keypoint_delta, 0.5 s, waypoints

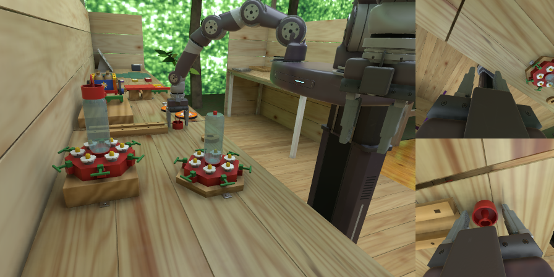R -134 383 1162, 1 100 0, 95 -1 33, 76. L 259 138 371, 0 100 -1, -72 0 69, 44. Base. Camera 405, 1 37 93, 100 -4 0

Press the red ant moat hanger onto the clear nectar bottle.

R500503500538500514462501488 L500500500 B500500500
